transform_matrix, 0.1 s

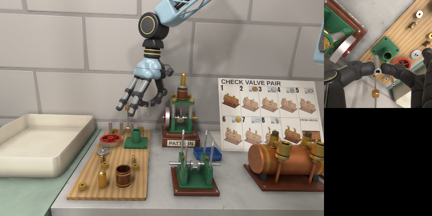R 596 577 166, -4 3 -100, -88 48 5, 8, tips 0 -18 157, 30 98 175, 0 14 160, -30 108 171. Base. Camera -63 310 376, 91 29 -29, 32 -95 4
matrix: -0.482 -0.876 -0.038 0.596 -0.876 0.481 0.034 0.577 -0.011 0.050 -0.999 0.166; gripper: 0.008; thumb: 0.000 -0.018 0.157; index: 0.030 0.098 0.175; middle: 0.000 0.014 0.160; ring: -0.030 0.108 0.171
base: 0.000 0.000 0.000

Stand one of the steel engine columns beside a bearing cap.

matrix: -0.469 -0.882 -0.049 0.556 -0.883 0.468 0.023 0.539 0.002 0.054 -0.999 0.174; gripper: 0.000; thumb: 0.000 -0.013 0.155; index: 0.030 0.098 0.176; middle: 0.000 0.007 0.156; ring: -0.030 0.108 0.170
